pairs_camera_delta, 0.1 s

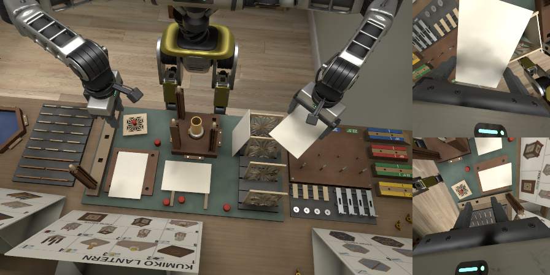R -237 -58 738, -2 45 89, -9 89 -45, 42. L 289 -44 801, -3 45 89, -69 -66 31, 103. Base. Camera 1746, 3 -45 -89

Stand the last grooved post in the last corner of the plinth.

R: position x=-39 y=+33 z=-14 rotation rx=-0.2 ry=-0.6 rz=-0.2 | L: position x=+0 y=+0 z=+0 grip=-11 | base forward=+0 left=+0 turn_left=+0.0
